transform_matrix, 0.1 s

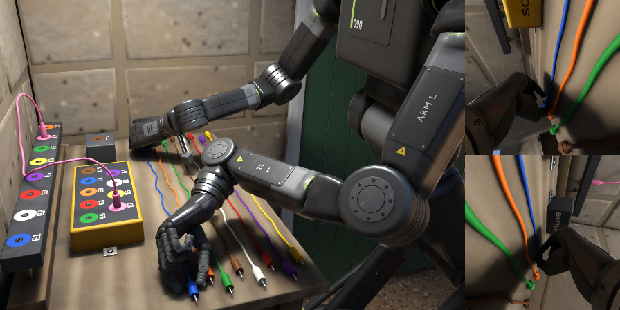R 506 -358 11, 10 -79 -60, 99 13 1, 0, tips 15 37 122, 16 61 124, 6 43 71, -10 40 64, -21 39 57. L 432 212 11, -10 79 -60, -99 -13 -1, 10, tips 14 -29 124, 15 -65 126, 6 -43 74, -10 -40 66, -21 -39 60. Base. Camera 465 724 460, -18 -90 -41, -98 19 2
right matrix: -0.071 0.992 0.104 0.506 0.595 0.126 -0.794 -0.358 -0.801 0.005 -0.599 0.011; gripper: 0.000; thumb: 0.015 0.037 0.122; index: 0.016 0.061 0.124; middle: 0.006 0.043 0.071; ring: -0.010 0.040 0.064; little: -0.021 0.039 0.057
left matrix: 0.084 -0.991 -0.100 0.432 -0.598 -0.130 0.791 0.212 -0.797 -0.007 -0.604 0.011; gripper: 0.010; thumb: 0.014 -0.029 0.124; index: 0.015 -0.065 0.126; middle: 0.006 -0.043 0.074; ring: -0.010 -0.040 0.066; little: -0.021 -0.039 0.060
base: 0.000 0.000 0.000

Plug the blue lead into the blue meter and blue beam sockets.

right matrix: -0.077 0.992 0.101 0.505 0.598 0.127 -0.791 -0.357 -0.798 0.000 -0.603 0.009; thumb: 0.016 0.046 0.119; index: 0.018 0.049 0.120; middle: 0.006 0.043 0.068; ring: -0.010 0.040 0.061; little: -0.021 0.040 0.055
left matrix: 0.082 -0.992 -0.101 0.432 -0.598 -0.130 0.791 0.213 -0.797 -0.004 -0.604 0.010; gripper: 0.004; thumb: 0.015 -0.033 0.124; index: 0.016 -0.059 0.126; ring: -0.010 -0.040 0.065
